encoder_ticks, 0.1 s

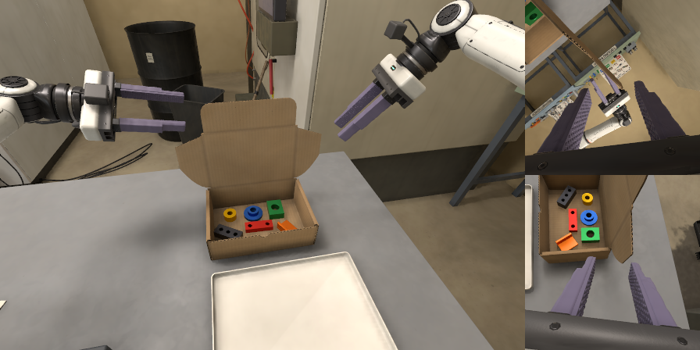R joints 97 42 -87 45 121 -86 -72, 633 -291 243, 17 55 -82, 97 -24 4, 46. L joints 81 25 -68 36 146 -74 67, 670 75 297, 13 -96 -23, 86 0 51, 60. Torso joints 355. Base. Head -10 40. Camera 153 -14 534, 76 -13 -64, -17 -98 0
3148,2523,1057,2564,3428,1074,1231,46,2971,2329,1271,2463,3707,1205,2807,60,355,0,0,2048,1934,2502

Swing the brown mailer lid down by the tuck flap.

3148,2524,1056,2566,3428,1075,1232,46,2948,2275,1342,2440,3633,1219,2824,60,355,0,0,2048,1935,2501
